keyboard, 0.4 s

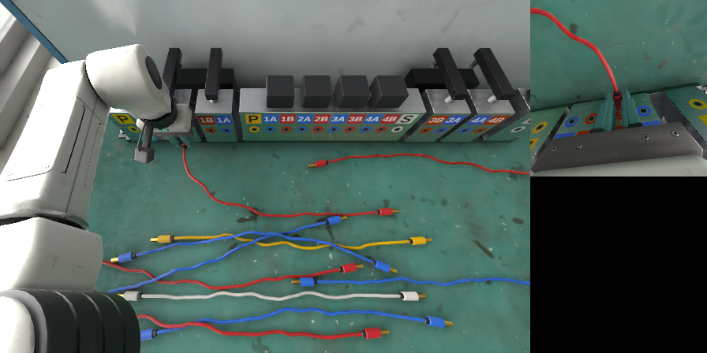R -197 462 290, 0 99 14, -100 0 0, 15. Base. Head 0 67. Camera 543, 0 92 39, 100 0 0

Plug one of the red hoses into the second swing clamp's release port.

> r1 w17 i1 x15
